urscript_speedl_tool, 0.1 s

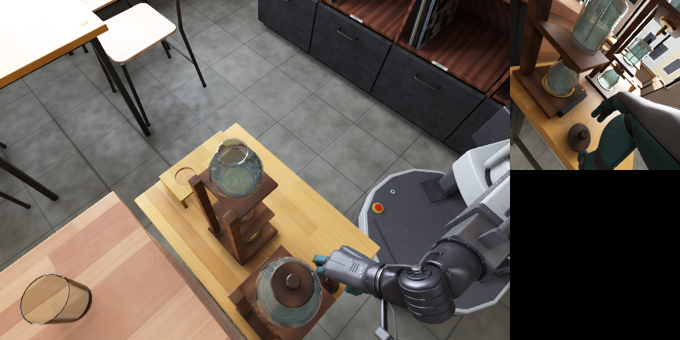R 165 728 110, 1 100 1, -83 0 56, 59, tips 15 11 122, 24 85 123, 7 85 123, -9 31 79, -18 32 70. Base. Camera 789, -2 88 47, 100 2 0

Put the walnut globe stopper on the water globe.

speedl(in_tool([0.000, 0.000, 0.000, 0.00, 0.00, 0.00]), a=5)
rq_move(95)
set_thumb([0.000, 0.000, 0.000])
set_index([0.000, 0.000, 0.000])
set_middle([0.005, -0.012, -0.005])
set_ring([0.000, 0.000, 0.000])
set_little([0.000, 0.000, 0.000])
set_base([0.000, 0.000, 0.00])
